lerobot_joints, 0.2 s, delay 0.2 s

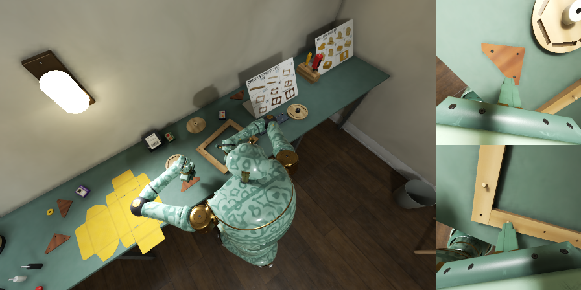R joints 89 31 -86 127 -141 116 13, 381 -86 833, 0 0 -100, 68 -73 0, 0. L joints 98 50 -91 128 -130 108 86, 415 189 855, 0 1 -100, 68 -74 -1, 0. Torso joints 220. Base. Camera -107 198 1999, 47 -21 -86, -53 -84 -9
{"right_j1.pos": 88.6, "right_j2.pos": 30.5, "right_j3.pos": -86.4, "right_j4.pos": 126.6, "right_j5.pos": -141.4, "right_j6.pos": 115.8, "right_j7.pos": 13.5, "right_grip.pos": 0, "left_j1.pos": 98.0, "left_j2.pos": 50.2, "left_j3.pos": -90.7, "left_j4.pos": 127.7, "left_j5.pos": -130.0, "left_j6.pos": 107.5, "left_j7.pos": 85.7, "left_grip.pos": 0, "t1.pos": 219.6, "forward.pos": 0.0, "left.pos": 0.0, "turn_left.pos": 0.0}

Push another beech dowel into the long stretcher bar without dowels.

{"right_j1.pos": 87.5, "right_j2.pos": 30.6, "right_j3.pos": -87.3, "right_j4.pos": 126.3, "right_j5.pos": -142.4, "right_j6.pos": 114.8, "right_j7.pos": 13.7, "right_grip.pos": 0, "left_j1.pos": 98.0, "left_j2.pos": 50.2, "left_j3.pos": -90.7, "left_j4.pos": 127.7, "left_j5.pos": -130.0, "left_j6.pos": 107.5, "left_j7.pos": 85.7, "left_grip.pos": 0, "t1.pos": 219.6, "forward.pos": 0.0, "left.pos": 0.0, "turn_left.pos": 0.0}
